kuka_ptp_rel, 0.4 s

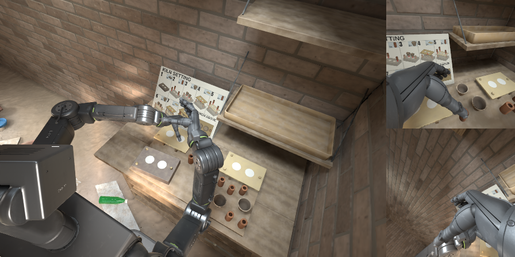R joints 43 1 -5 128 50 -78 82, 475 -16 442, 2 100 0, 100 -1 8, 81, tips 13 -10 103, 18 89 104, 3 90 105, -11 90 102, -24 88 86. L joints 85 38 -85 104 58 -46 93, 575 -4 214, 0 -67 -74, -100 -1 1, 81, tips 13 10 103, 18 -89 104, 3 -90 105, -11 -90 102, -24 -88 86. Torso joints 666. Base. Camera 98 -270 897, 58 28 -77, 49 -87 5

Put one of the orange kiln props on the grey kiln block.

R: PTP_REL {A1 1.21, A2 -0.04, A3 0.10, A4 -0.36, A5 0.00, A6 -0.58, A7 0.65}
L: PTP_REL {A1 1.80, A2 -1.68, A3 -2.00, A4 -0.72, A5 1.56, A6 0.84, A7 -0.92}
SET_torso({t1 -6.1})
